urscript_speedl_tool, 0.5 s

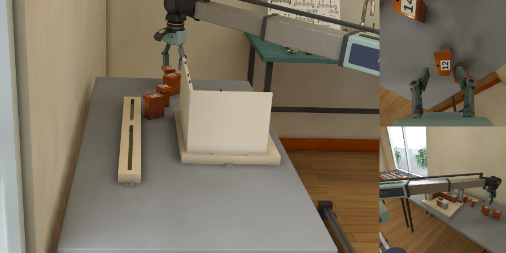R -28 627 2197, 0 100 0, -80 -1 60, 61. Camera 717, 2 37 93, 100 -5 0

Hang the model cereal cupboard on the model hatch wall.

speedl(in_tool([-0.001, -0.001, 0.062, 0.01, 0.00, 0.00]), a=5)
rq_move(94)
